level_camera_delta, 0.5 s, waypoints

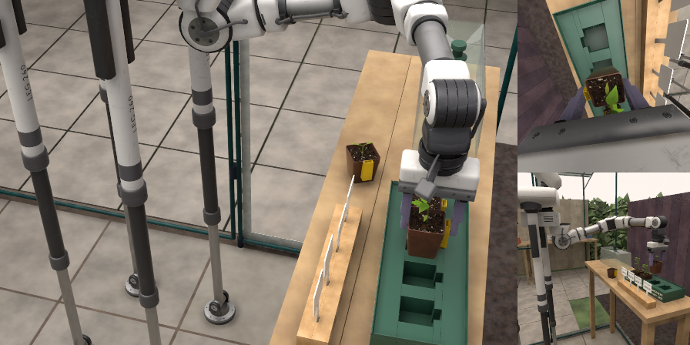R 263 793 850, 0 100 0, -98 0 22, 63. Base. Camera 958, 0 63 78, 100 0 0

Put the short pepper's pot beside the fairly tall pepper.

R504544499500500500495 B500500500
